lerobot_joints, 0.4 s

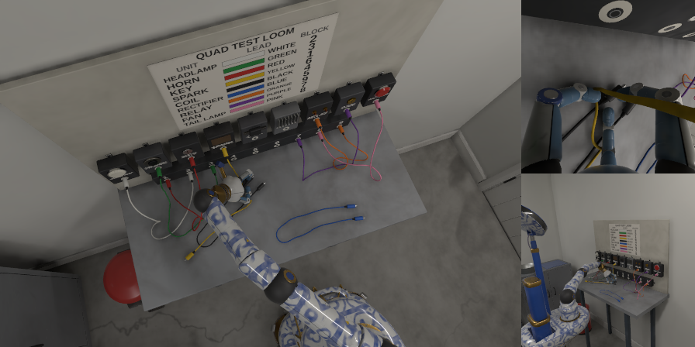R joints -41 75 -45 31 3 79 149, 700 191 11, 31 -57 -76, -58 -75 32, 26, tips 0 -20 132, 19 11 133, -18 11 132. Torso joints 477. Base. Camera 325 255 1225, 30 -10 -95, -31 -95 0
{"j1.pos": -41.3, "j2.pos": 75.0, "j3.pos": -44.8, "j4.pos": 31.1, "j5.pos": 2.8, "j6.pos": 78.5, "j7.pos": 148.6, "grip.pos": 18, "thumb_x.pos": 0.0, "thumb_y.pos": -20.1, "thumb_z.pos": 132.0, "index_x.pos": 18.7, "index_y.pos": 10.6, "index_z.pos": 132.9, "middle_x.pos": -18.1, "middle_y.pos": 11.2, "middle_z.pos": 132.2, "t1.pos": 476.7, "forward.pos": 0.0, "left.pos": 0.0, "turn_left.pos": 0.0}

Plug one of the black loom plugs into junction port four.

{"j1.pos": -41.2, "j2.pos": 75.6, "j3.pos": -44.8, "j4.pos": 30.2, "j5.pos": 2.8, "j6.pos": 79.1, "j7.pos": 148.5, "grip.pos": 12, "thumb_x.pos": 0.0, "thumb_y.pos": -16.1, "thumb_z.pos": 133.0, "index_x.pos": 13.7, "index_y.pos": 7.6, "index_z.pos": 132.9, "middle_x.pos": -14.5, "middle_y.pos": 8.2, "middle_z.pos": 132.9, "t1.pos": 476.3, "forward.pos": 0.0, "left.pos": 0.0, "turn_left.pos": 0.0}
